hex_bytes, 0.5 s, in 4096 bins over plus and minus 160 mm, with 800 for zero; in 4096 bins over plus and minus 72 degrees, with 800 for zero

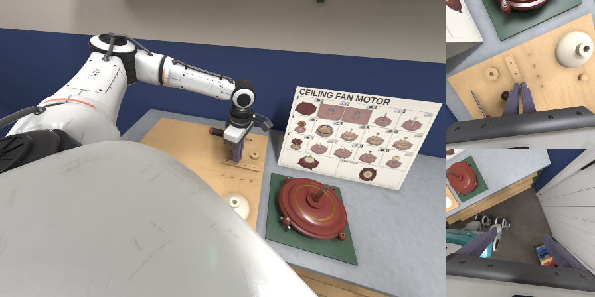R 401 98 -236, 0 100 0, 65 0 -76, 128. L 53 471 407, 0 100 0, -51 0 -86, 8. Base. Head 49 46. Camera 528, 0 72 70, 100 0 0

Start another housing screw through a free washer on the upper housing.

800800800800800800000A7889C3E9808800603FFF800800800800800
